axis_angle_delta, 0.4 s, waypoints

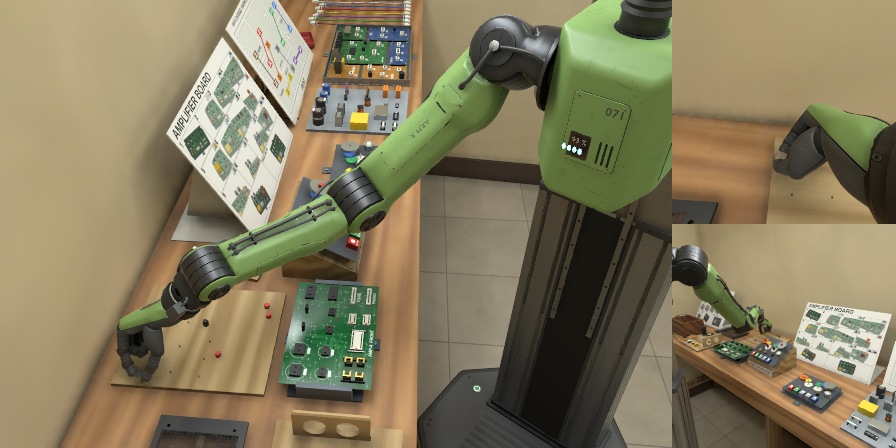R 654 -456 26, 41 16 -90, 35 -94 0, 4, tips 15 33 124, 16 60 125, 6 43 73, -10 40 65. Base. Camera 927 244 894, -57 -52 -64, -66 75 -2

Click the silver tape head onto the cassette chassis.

position: 0.0 0.0 0.4; rotation: -0.76 -0.09 -0.64 0.2; gripper: 0.0; thumb: 0.0 0.3 -0.1; index: 0.0 -0.3 -0.1; middle: 0.0 0.0 -0.2; ring: 0.0 0.0 -0.1
base: 0.0 0.0 0.0
